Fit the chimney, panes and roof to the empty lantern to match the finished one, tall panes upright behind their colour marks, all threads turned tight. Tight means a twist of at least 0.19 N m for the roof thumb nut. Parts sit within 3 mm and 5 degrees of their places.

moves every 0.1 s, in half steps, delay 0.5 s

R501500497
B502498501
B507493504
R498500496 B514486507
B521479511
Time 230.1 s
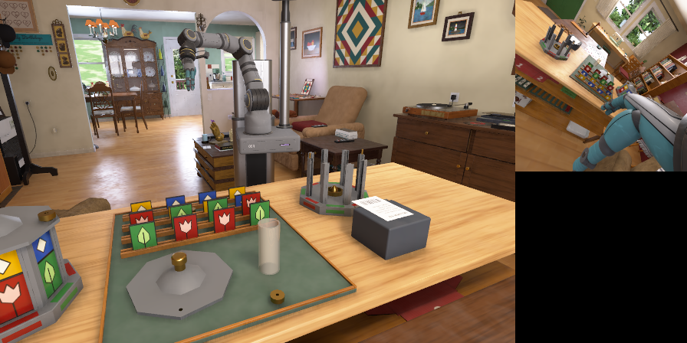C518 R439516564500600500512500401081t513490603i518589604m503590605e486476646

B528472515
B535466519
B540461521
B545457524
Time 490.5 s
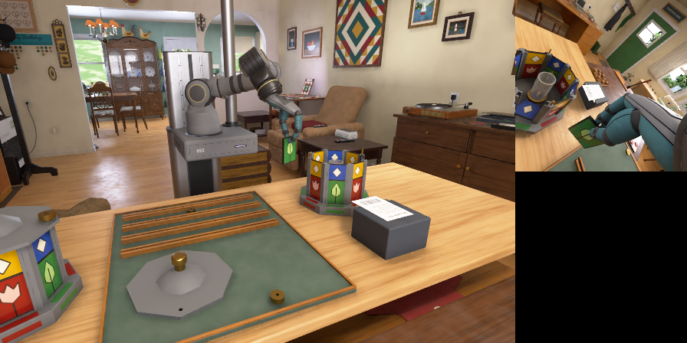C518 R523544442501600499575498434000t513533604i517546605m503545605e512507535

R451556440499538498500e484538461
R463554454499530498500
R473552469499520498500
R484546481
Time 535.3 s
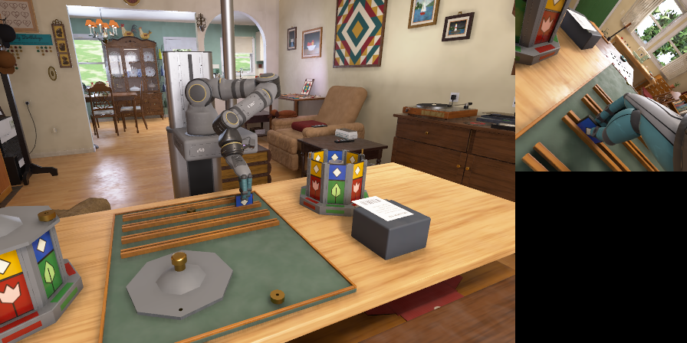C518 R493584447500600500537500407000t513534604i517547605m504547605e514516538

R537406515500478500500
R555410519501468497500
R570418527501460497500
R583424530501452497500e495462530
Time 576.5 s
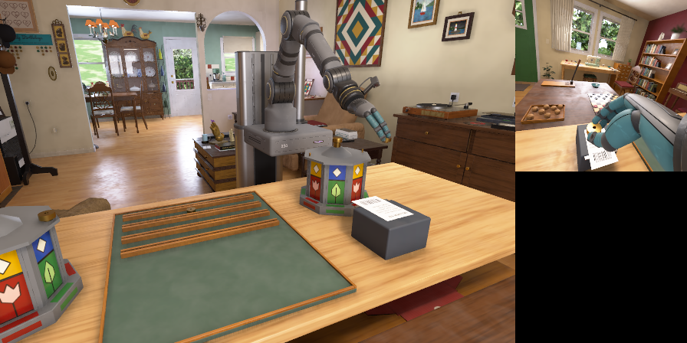C518 R579540432553580473476484404014t513526604i520551605m505554605e535465531

R431496533492452502500
R419498539496454500500
R407502546503456496500
R395506554512464494500
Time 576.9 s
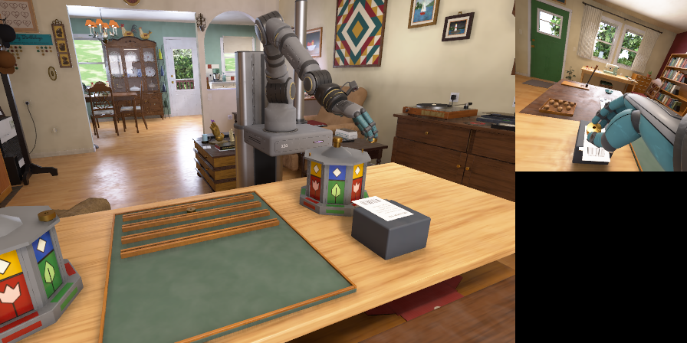C518 R573541437554582482502478403014t513525604i520551605m505553605e512468528

R392512560523472493500
R400516558528480493500
R415522553529484494500e466558542
R436532542524488494500e477546530
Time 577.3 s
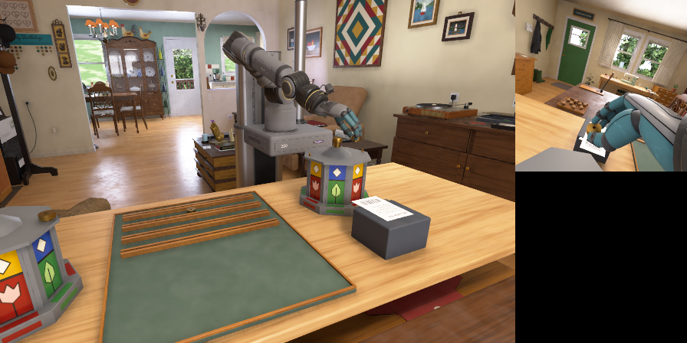C518 R564541442555583492526474407014t513525604i520551605m505553605e485486529

R455542530519492497500e485538519
R473542518
R487538509506498499500
hold
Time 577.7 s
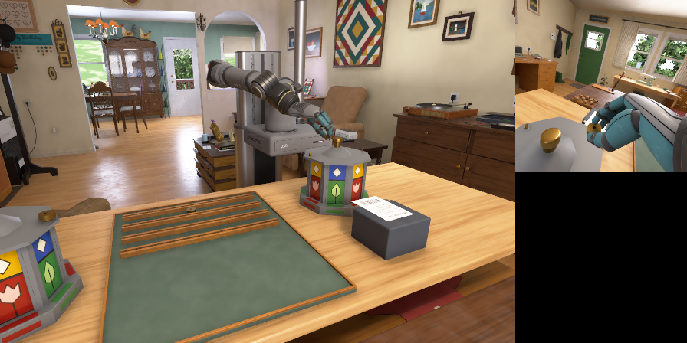C518 R547542451558581508540480411014t513525604i520551605m505553605e470505537

R500514500
hold
R502502499
hold
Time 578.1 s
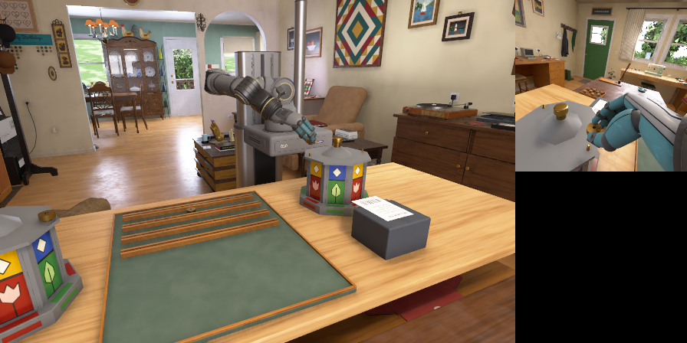C518 R538547456559579519544488411014t513525604i520551605m505553605e467511542

hold
hold
hold
R504500498
